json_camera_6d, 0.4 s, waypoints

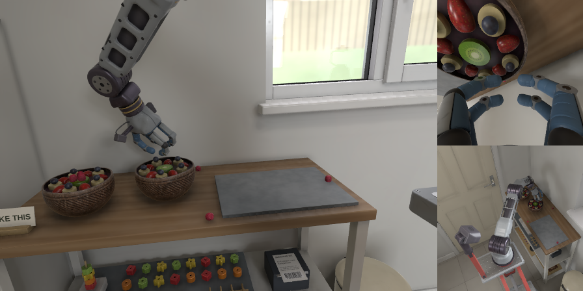R -168 12 741, 33 69 64, -83 -12 55, 23, tips 18 -20 131, 18 19 131, -18 19 131, -18 -19 130. Camera 329, -5 -96 -29
{"arm": {"position": [-0.168, 0.012, 0.741], "rotation": [-0.457, 0.711, -0.535, -0.826, -0.117, 0.551], "gripper": 0.023, "thumb": [0.018, -0.020, 0.131], "index": [0.018, 0.019, 0.131], "middle": [-0.018, 0.019, 0.131], "ring": [-0.018, -0.019, 0.130]}}

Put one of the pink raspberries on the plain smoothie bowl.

{"arm": {"position": [-0.132, 0.002, 0.775], "rotation": [-0.265, 0.687, -0.677, -0.944, -0.041, 0.328], "gripper": 0.025, "thumb": [0.018, -0.020, 0.131], "index": [0.018, 0.019, 0.131], "middle": [-0.018, 0.021, 0.131], "ring": [-0.018, -0.021, 0.131]}}
